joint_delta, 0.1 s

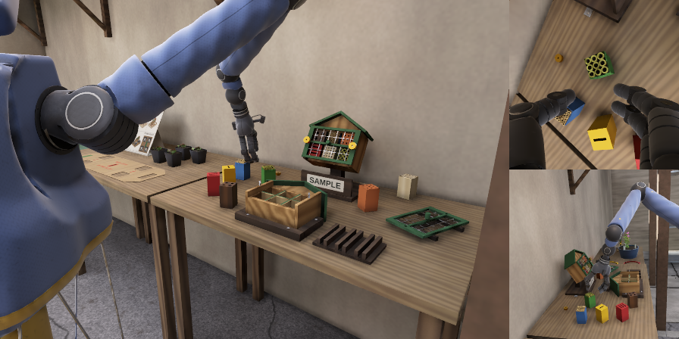R joints -28 131 18 122 -56 -1 -31, 700 -510 152, 32 -21 -92, -94 3 -34, 58, tips 0 -41 177, 15 40 178, -15 40 178. Torso joints 589. Base. Camera -648 -688 480, 95 12 -28, 13 -99 -1

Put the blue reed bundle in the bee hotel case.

R452529538430505593554501t500500500i500500500m500501500 B500500500
